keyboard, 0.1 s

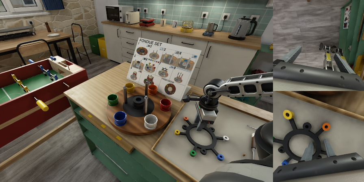R 289 487 381, 0 100 0, 15 0 99, 36. L -436 220 -33, 0 100 0, 82 0 57, 110. Base. Head -34 37. Camera 506, 0 61 80, 100 0 0

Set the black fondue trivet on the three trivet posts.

-
